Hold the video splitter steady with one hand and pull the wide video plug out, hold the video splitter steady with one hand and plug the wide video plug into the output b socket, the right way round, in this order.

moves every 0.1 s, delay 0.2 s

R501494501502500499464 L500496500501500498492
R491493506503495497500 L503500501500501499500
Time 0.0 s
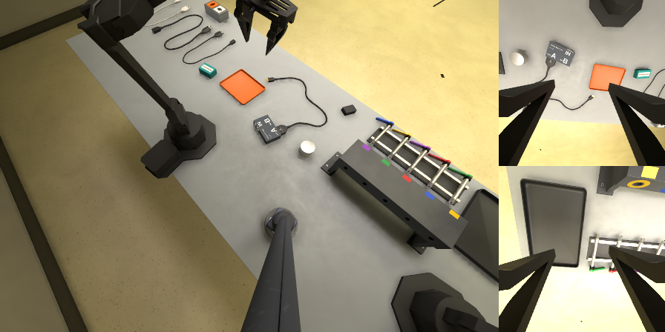C567 R675612271499600498422500562066 L504581370498600499422499562066

R476490514506487495500 L510506502499501501500
R456488524510476493500 L517513504497503502500
R440487532513467492500 L523517504496504502500
R431487535514463491500 L525518504495505502500
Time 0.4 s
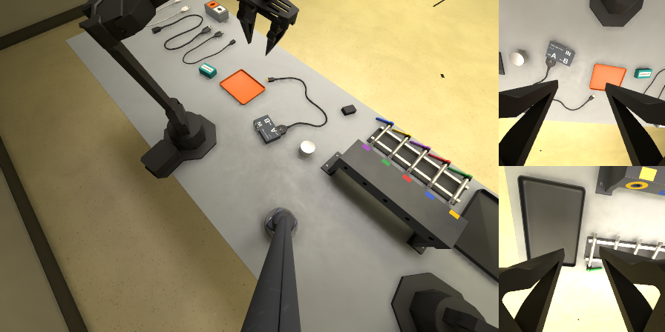C566 R672612273501600500418501557038 L505582370497600499422498563058

R427487536514462492500 L526519504495505502500
R426487536515462492500 L526520504495505502500
R426487536515462493500 L526521504496504502500
R426490537515463494500 L526521502496505501500
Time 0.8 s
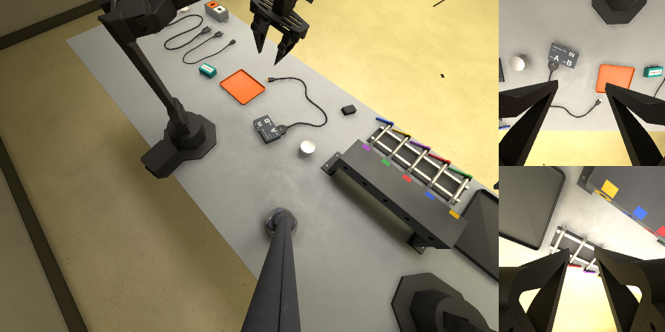C567 R651610285506599515402503521030 L513590371491599493426498567058

R425493538514464495500 L526522500496506501500
R425495538513466496500 L526522498495506502500
R424496537512467496500 L526522497495506502500
R423494538513468497500 L526522497495506502500
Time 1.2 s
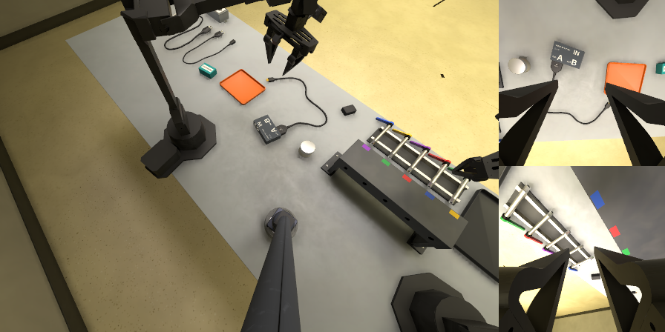C566 R628609297503595530402509481030 L520599371486598489430498571058

R421492537514470497500 L525523498495506502500
R421493537515471498500 L524523498495506501500
R420495536515473498500 L523523497495506501500
R421497537515474499500 L522523495496506501500
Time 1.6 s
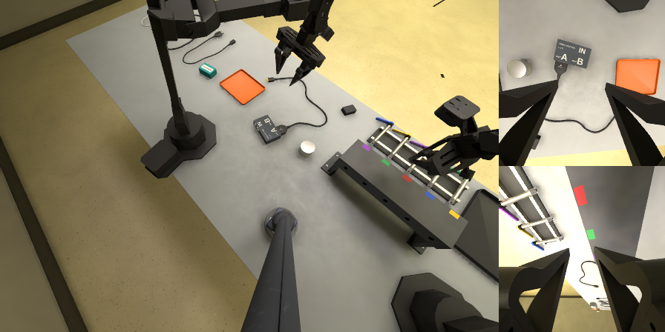C567 R604610307494592540415516450030 L527609371480597483434499575058

R422498537515475499500 L522524494496506502500
R421500537515476500500 L521526493496506502500
R420501536515478500500 L520527492495506502500
R420503535515479501500 L518527491495506502500
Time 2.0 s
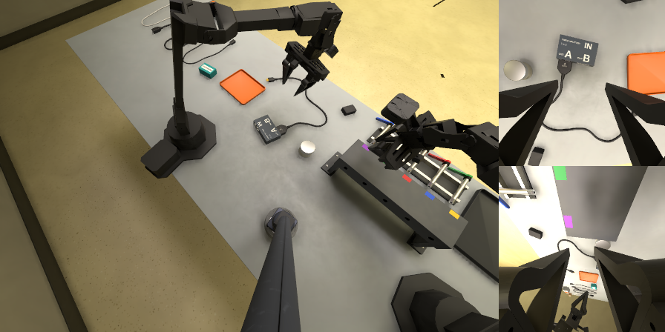C567 R580613318483586548433526431030 L533618370474594480438500579058

R421505535516480501500 L516526491495506502500
R423508536516481501500 L512527490495506502500
R425512537516482501500 L508528489495506502500
R426515536516483501500 L505529487495506503500
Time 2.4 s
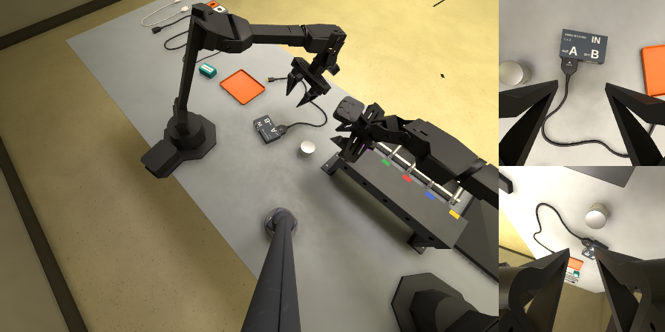C567 R556618329472579554450536421030 L537629367468592476443502582058

R427517536517484502500 L502529485495506503500
R432521535516486502500 L499529483495505504500
R439524533515488502500 L498527483495505503500
R452523528513490502500 L497522484495505502500
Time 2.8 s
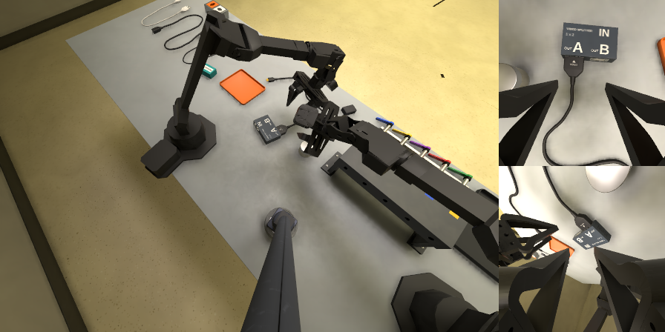C567 R534627341463571559465548420030 L538640364462589473448504585058

R465517523511493502500 L497517487496504502500
R477507517509495502500 L497510490
R484497512 L498505493
R489490508 L499501495
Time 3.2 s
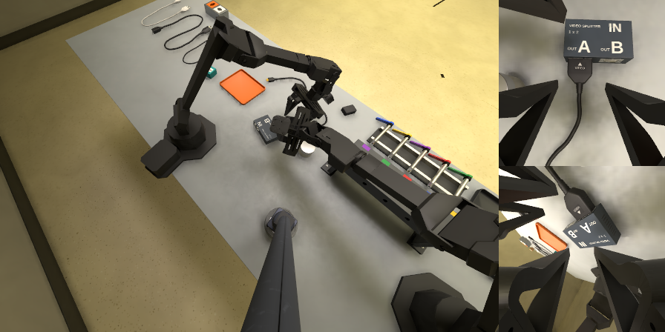C567 R521640349457565562474557422030 L537648360458586470451506587058

hold
hold
hold
R493481502504499503500 L501496498500501499494
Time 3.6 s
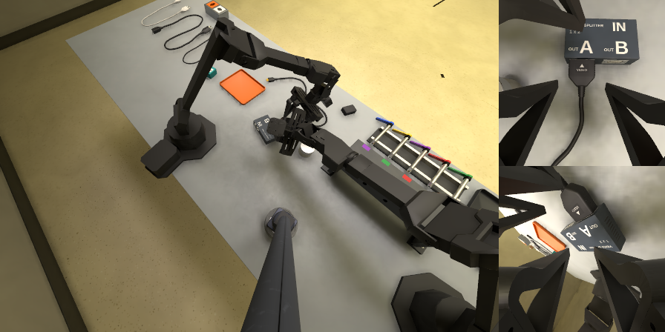C567 R519643350456564563475558423030 L536649359457585470451506587058

R493477499 L497496496501500497500
R494472496505499504500 L493496494502499496500
R494472493 L490499492503498495500
R494469492 L490500491504498494500
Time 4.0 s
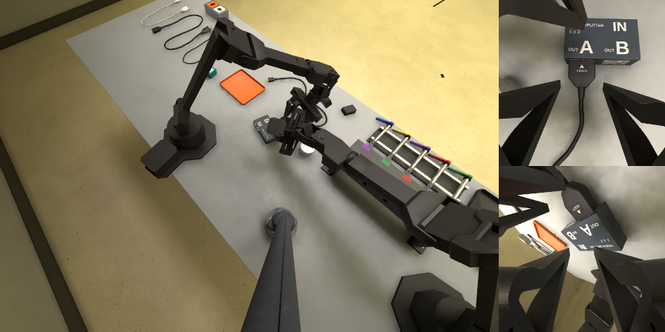C566 R519642351456564563474559423030 L536650359457585470451506587052

R494466494 L492503492
R494467496 L494504494502499496500
L496505496501499497500
L498505498501499499500
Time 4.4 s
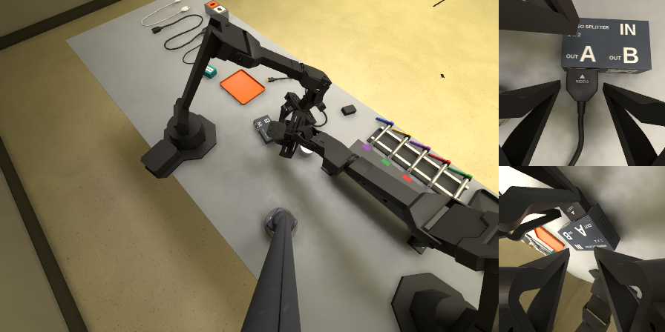C567 R519643348455563563475559423030 L532654356459587472449504586052

hold
L501499499
R495469500
L500498499
hold
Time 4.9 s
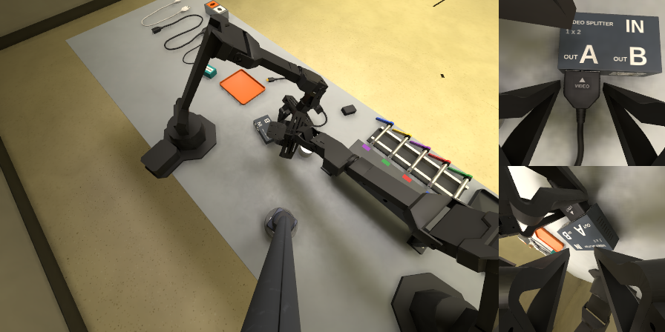C567 R519643348455564563475559423030 L531657356460587472449504586052

hold
L501497499500500499460
L501497499500500499460
L501497499500500499460
L501497499500500500460
hold
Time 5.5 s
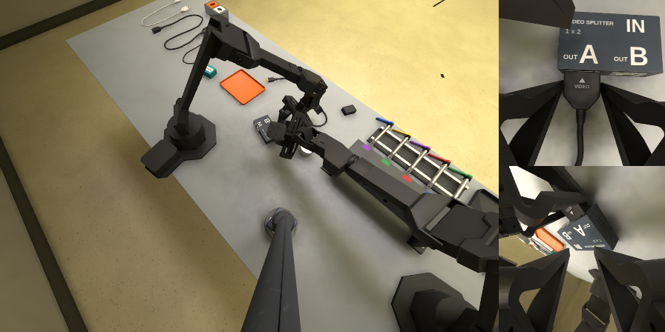C567 R519643348455564563475559423030 L530657356460587472449504586045

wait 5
R496473503504500503500 L502496501500498499500
R498479507505498501500 L505496505500495499500
R498483510507496499500 L507496509500491498500
R497485512509492497500 L510496512500488498500
R497489514510490496500 L511496514500486498500
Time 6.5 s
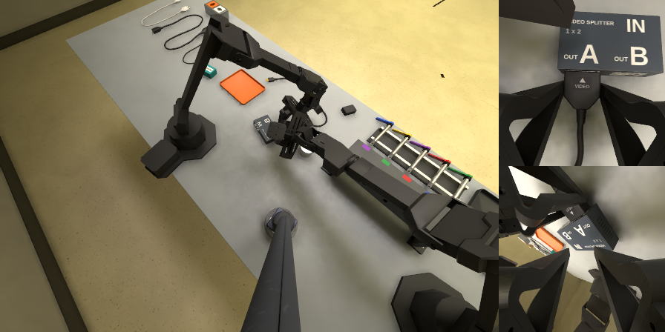C567 R519643348455563563476559423030 L531657356460587471448504585039

R497490515511488495500 L511496515501486498500
R496488515511489496500 L511496515501487498500
R496486513510491497500 L510496514501490497500
R496484511508494499500 L509496512501492497500
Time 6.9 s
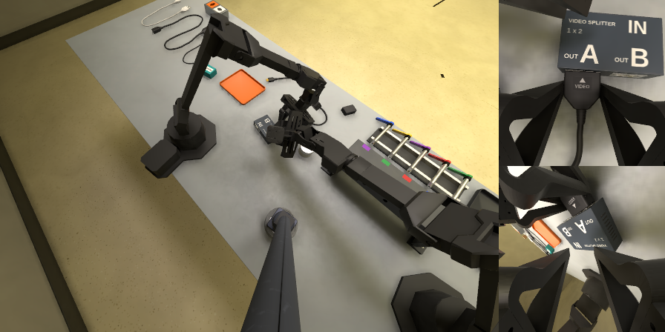C566 R518644350453562562490566426030 L532657357463586466438504579039

hold
hold
hold
hold
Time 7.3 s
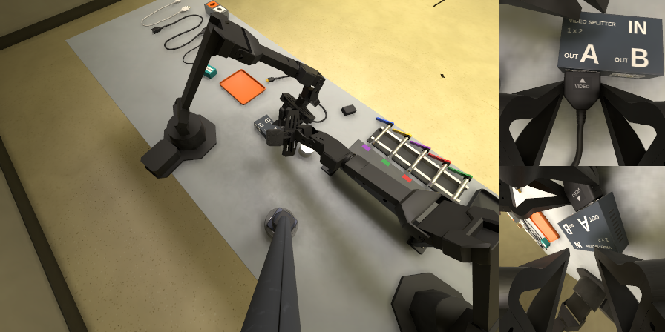C566 R517645351450561562500571430030 L532657359465586463433504574039

R495486504503500502500 L505496506501498498500
R491490500503499502500 L504497504
R491497497502499501500
R492504494501499501500
R495514490498499499500
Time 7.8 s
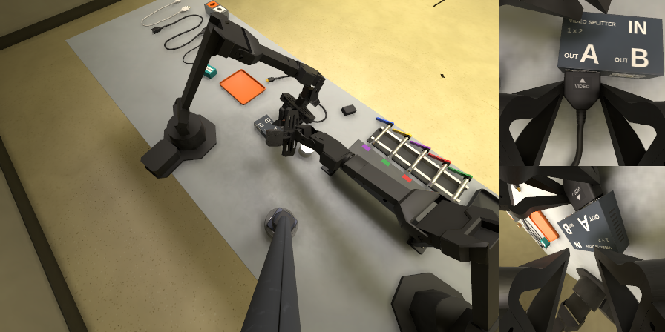C566 R516645351450561562500571430030 L533657359465586463432504574039

R499524487495499497500 L504496503501499498500
R500536481492498495500 L504496501501502498500
R501551474489497492500 L504495499501505498500
R500564465486496490500 L504495499501506497500
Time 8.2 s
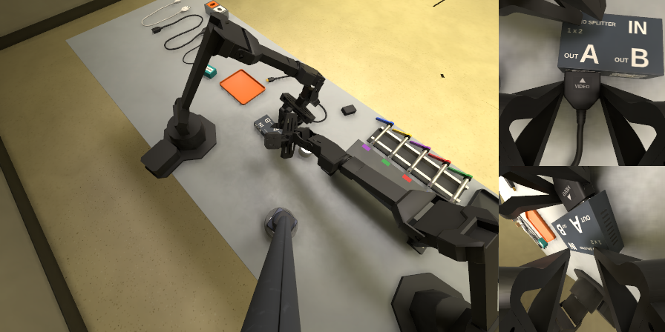C566 R515648351450561561501571430028 L533657359465586463432504574039

R498574458484495488500
R498576457 L503495499501503498500
R498576457484495488500
hold
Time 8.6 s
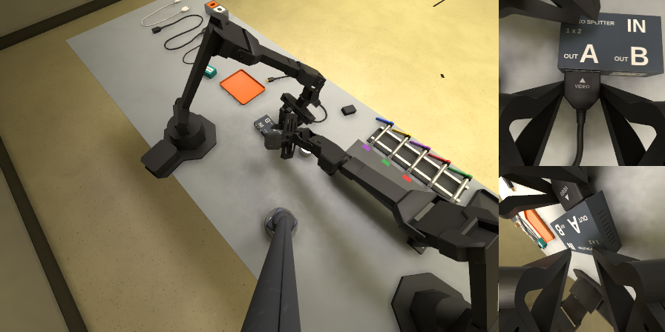C566 R515648350450561561501571430025 L533657359465587465435505576039

hold
R497576460 L506495503501501497500
R497577461485495489500 L509494507501499496500
L511494513502498494500
L514493519502496493500
L517493524503496492500
L520493527503495491500
L522493529504494491500
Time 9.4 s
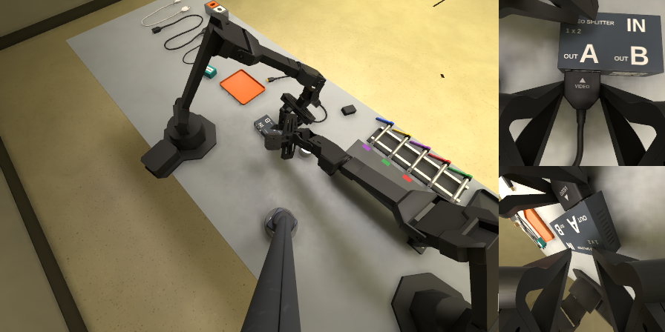C566 R515648350450561561502571430025 L533657359465587465435505576039

L522493530
hold
L509494508
L508494502501500497500
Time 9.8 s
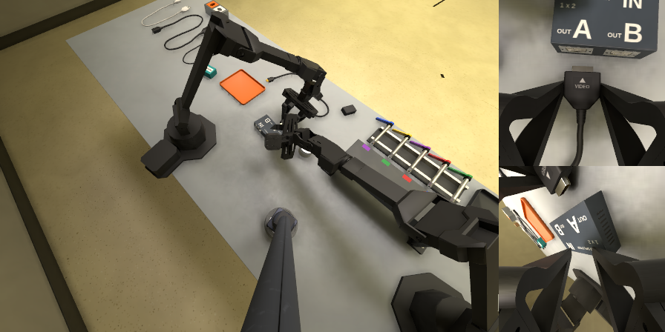C566 R515648350450561561502571430025 L537657366471589465432506573039

hold
hold
hold
R496558468488496492500 L504493504
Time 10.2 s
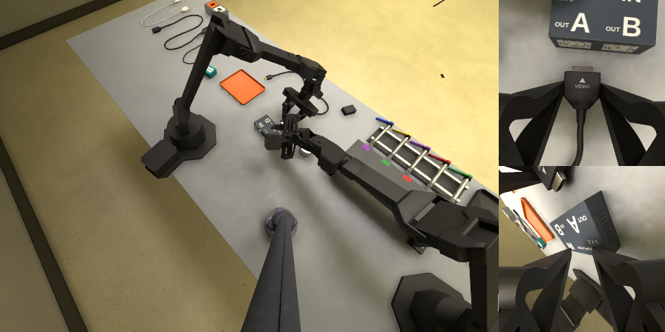C566 R515648350450561561502571430025 L537657366472590466432507573039

R496539475491497494500 L502493506500501498500
R495518482495497497500 L499492510500502499500
R494498490498498499500 L496492512500502500500
R494479497502499501500 L492493514499502501500
R493465503504500504500 L490494513499502502500
R488468506501503509500 L488495513499502502500
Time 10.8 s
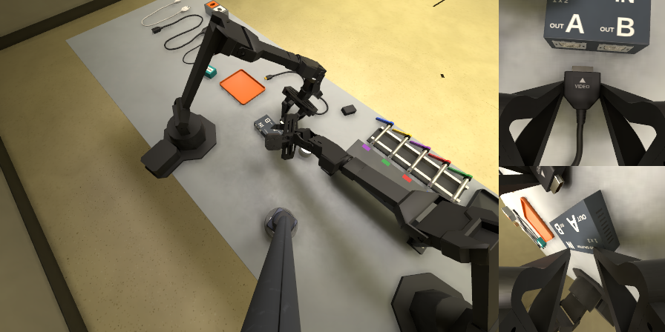C566 R516648349449561560502571429028 L536657367470589466433506574039

R483473508498506513500 L488496512499502502500
R478478510495510518500 L490496510499502501500
R475488509492511519500 L492495508
R473489509492512520500 L496491505501501499500
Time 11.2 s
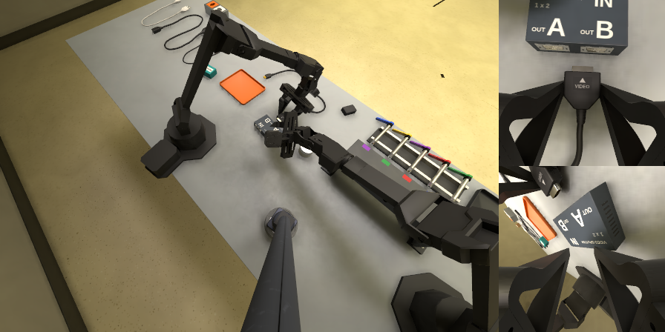C567 R515646350449561561499570429030 L533656370467588465435505575039

R472489509493511521500 L499487503501500497500
R474490510493511520500 L500485499502501496500
R478492511494510519500 L500485497
R487492513497508515500 L501486496
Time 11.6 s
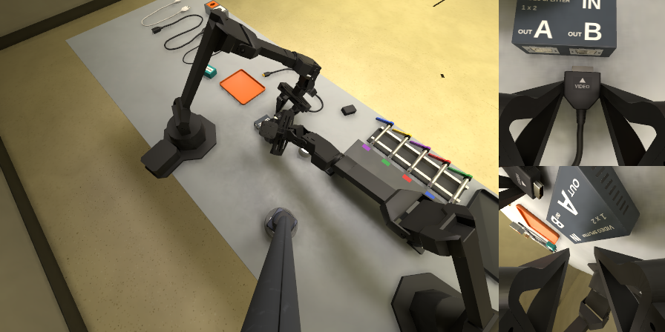C567 R508647353446557562473558423030 L530657372465587465436504576039

R496496513499506509500 L502488496
R503512507498503503500 L502488497
R511531503495502498500 L502488498501501497500
R526547504492503495500
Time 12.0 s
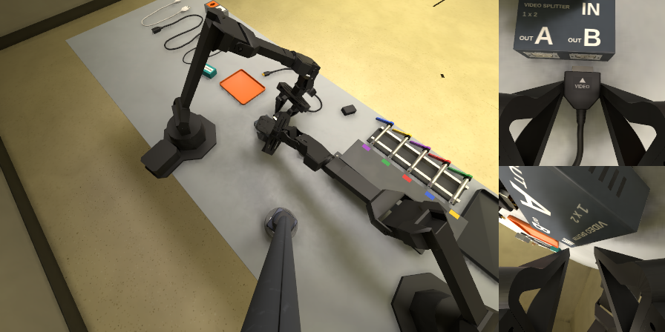C567 R504651356444554563457546422030 L530656371465587466436505577039

R539563506489505492500
R542566506488505491500
hold
hold
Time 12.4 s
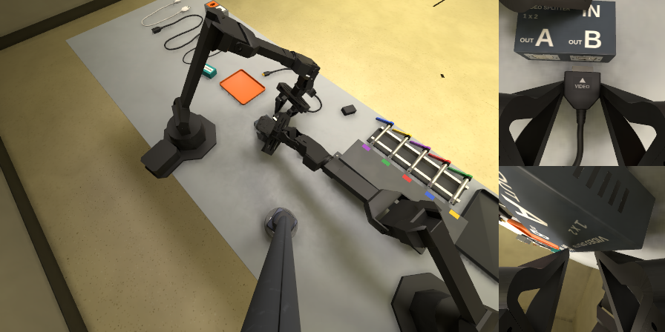C566 R504652356444553563457546423031 L529656371465587466436505577039

R543567507487506491500
R548570508486508490500
R553574510484510488500
R555576511482511488500
R556578511482510488500
R552580508
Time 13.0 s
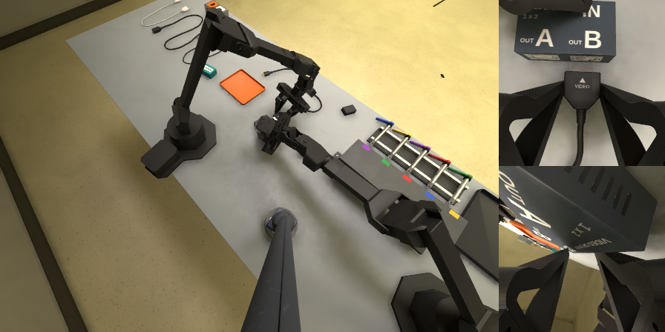C566 R505652357445554564456546423031 L529656371465587466436505577039

R553581508485507489500
R555582509
R556583509
R558584510
R559585510
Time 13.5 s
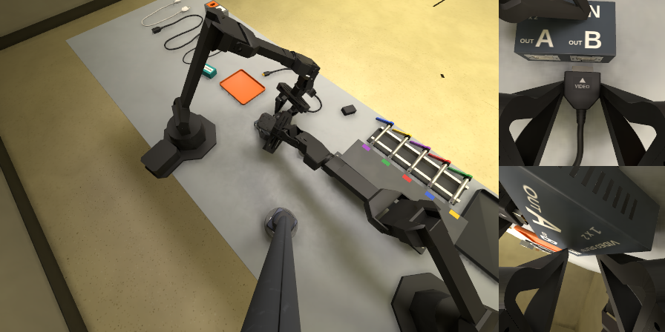C566 R507652358447556564455545423033 L529656371465587466436505577039

R560586511
R562586511
R563587512
R565588512
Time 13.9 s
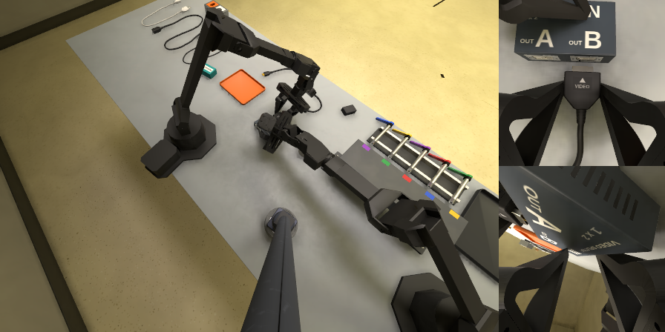C566 R507652358447556563455544422033 L529656371465587466436505577039

R566589512485509489507
R567589513
hold
hold
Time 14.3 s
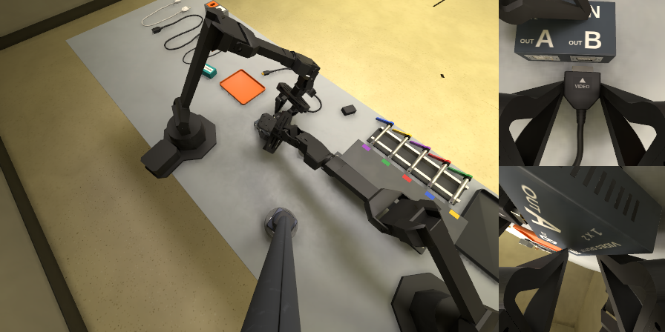C566 R507652358446555563455545423033 L529656371465587466436505577039

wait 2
R568590513 L500490502501500496500
L497491503
R569591513 L496491504501499496500
L497490504501499497500
L498490503
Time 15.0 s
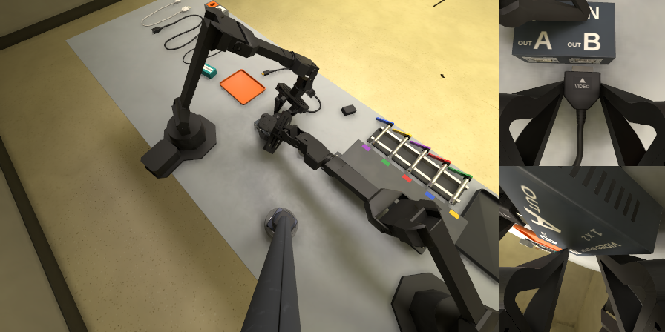C566 R507652358446555563455545423033 L529657371465587466436505577039

R570591513
L501489502
R571592513
hold
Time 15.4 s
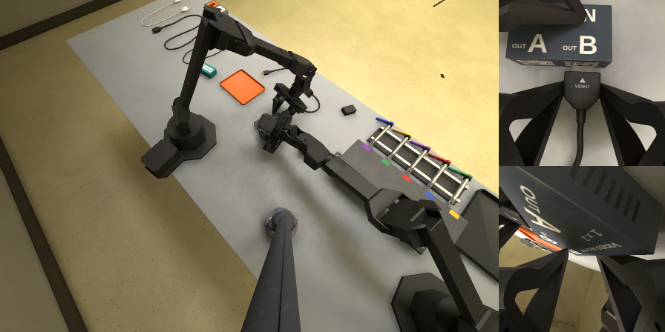C566 R507652358446555564455545423033 L527657371465587466436505576039

R571592514
R572592514
R572593514
R573593514
hold
R574594515
hold
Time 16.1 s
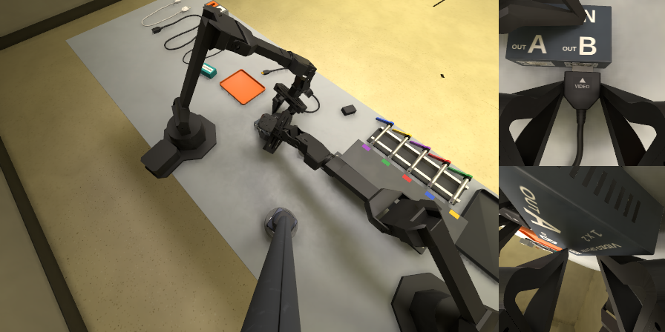C566 R507652358446555564455545423033 L527657371465587466436505576039

L503489502
R575594515 L503489499
R575595515 L503490497
R576595515 L503490496
L504490496
L504490497
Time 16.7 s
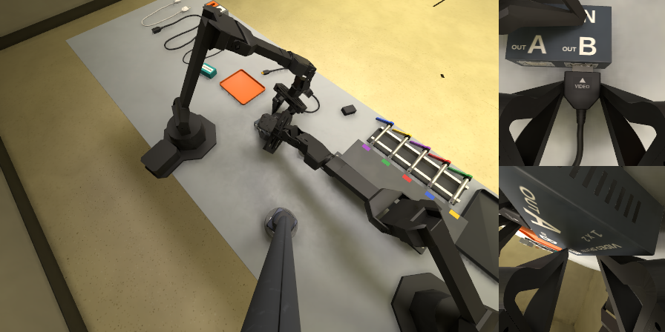C566 R506652358445554564455545423033 L527657371465587466436505576039

R577596516
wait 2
R578596516
R578597516
R579597516
hold
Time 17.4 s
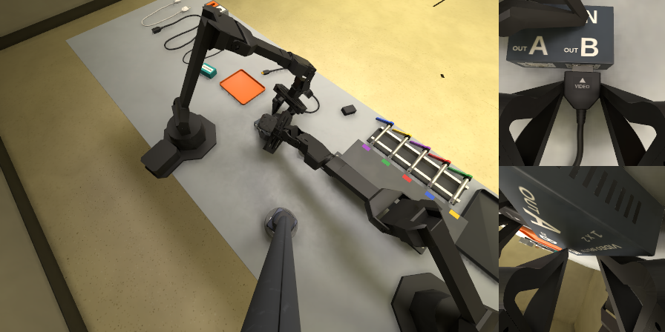C566 R506652358445554564455545423033 L527657370466587466436505576039

hold
L502490495501501498500
L500490493
L496490489500502500500
L493490486499503501500
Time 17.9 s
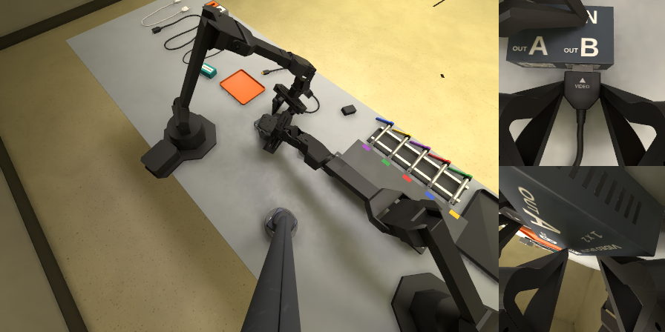C566 R506652358445554564455545423033 L526657370466587466436505576039

L490491482498503503500
L487491478497504505500
L486491476496505506500
L485491474
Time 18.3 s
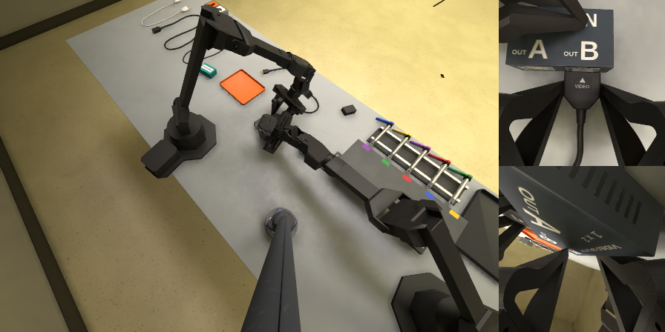C566 R506652358445554564455545423033 L526657370466588466436504577039

L484491474495506507500
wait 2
R580598517 L487491476496505505500
L491490481497504503500
L495490487498503500500
L500489492499501498500
L503489497500500496500
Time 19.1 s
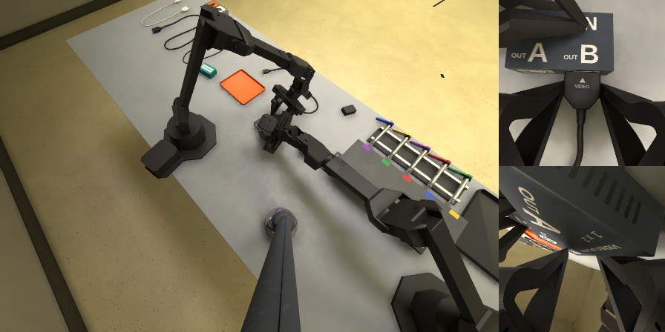C566 R506652358445554564455545423033 L525657369465587466436504577039

L504489498
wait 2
R565578515486508489510 L504489498501500497512
R549559512489506491505 L504489497
R533538508493504493500
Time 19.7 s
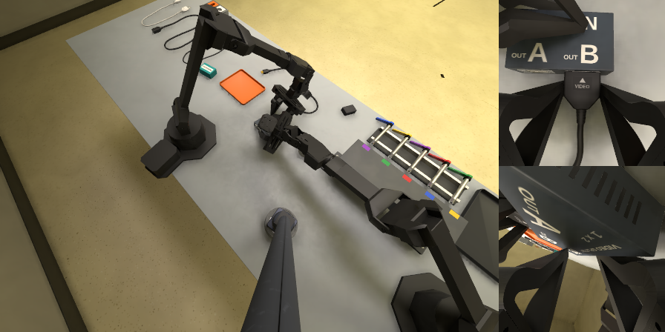C566 R506652358445554564455545423033 L525657369465588466436504576039

R517518503497502495500 L505488499
R504498499500500498500 L509480505
R492480495502499501500 L514469512502499496500
R490462493502499502500 L518458519
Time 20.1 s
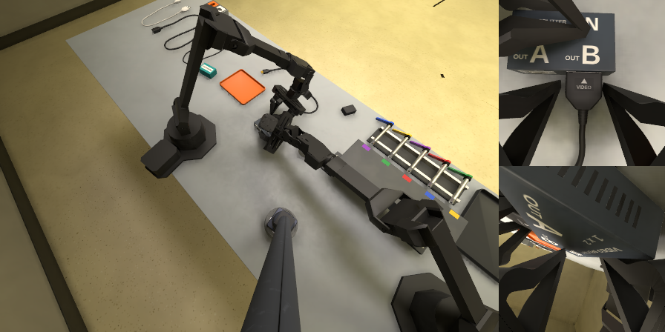C566 R507652358445554564455545423039 L525657369465588466436504576051

R492446491 L518450525
R499430489500500501500 L515444528
R509417490500501500500 L513441528501500495500
R518416487499501498500 L509440528
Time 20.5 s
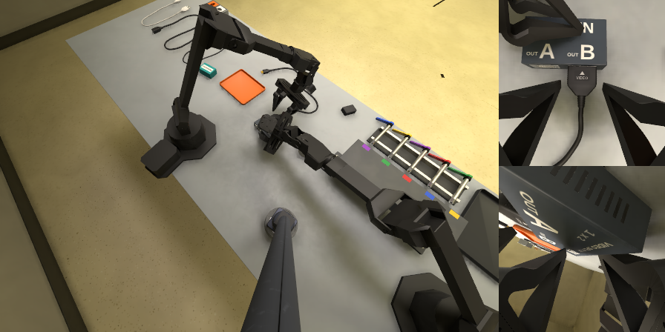C567 R507652356446556563456545422038 L528650372465587466436504577051

R524421483498501497500 L506440528
R529427480497501497500 L504441527
R531432480497501497500 L503446525502500496500
R530440483498501498500 L502457522502500497500
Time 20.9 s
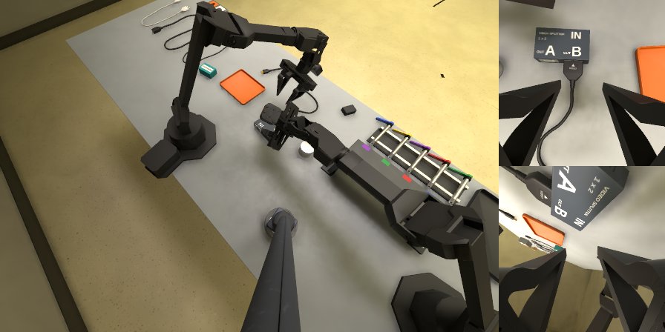C567 R510636351449562559458542420038 L530636380465587466436505577051

R525449487500501499500 L502469518501500498500
R517459492 L502481513
R510466496503500501500 L502489508500500499500
hold
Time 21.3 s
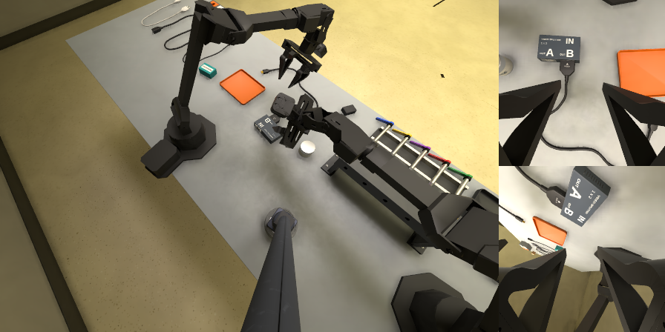C566 R518624345453568555460539417038 L531624387466588466436505576051

R504472501
L502493504501499498464
L501496512502495498500
L499498522503489498500
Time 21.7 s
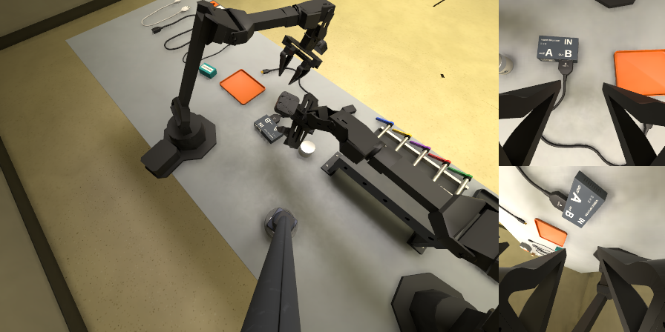C567 R520623343453570554461539417038 L531623388465587465436504576051

L496500535504482497500
L494500545505478497500
L492500551506476497500
L491501553506475497500
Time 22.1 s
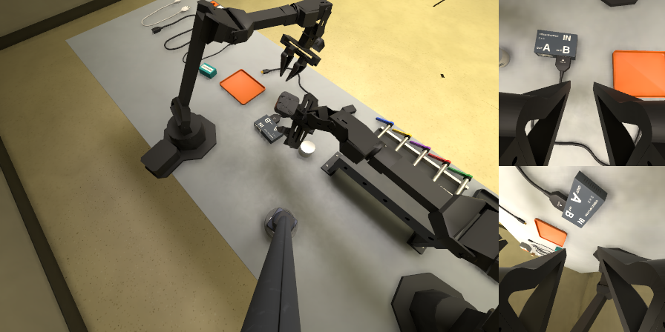C567 R520623343453570554461539417038 L530624391467587465431503573028

L491502552506475497500
L491504552506476497500
L491506551506476497500
L491507551506476497500
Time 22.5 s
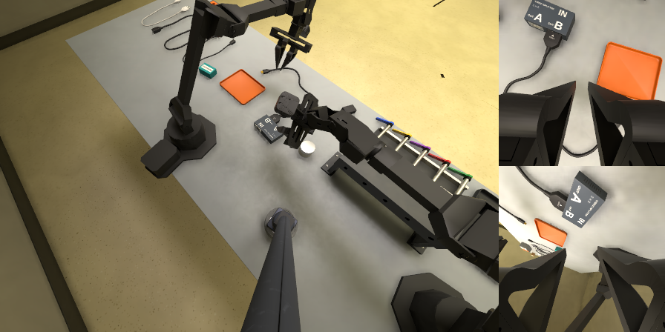C567 R520623343453570554461539417038 L527626406477589461415501553015

L491509549507476497500
L491511548507475497500
L491513547507475497500
L492516546507476497500
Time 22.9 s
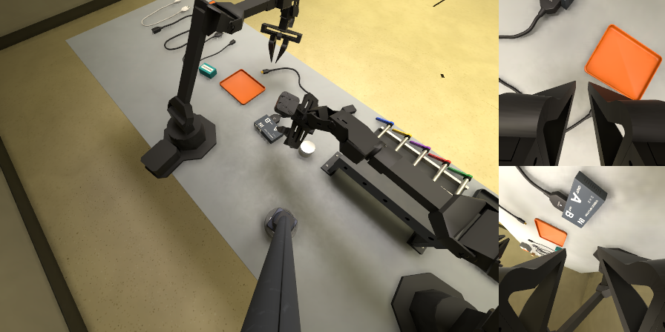C567 R520623343453570554461539417038 L523631423489592462403499525015

L492522544506476497500
L492526540506476498500
L493528535506477498500
L493528529505478498500
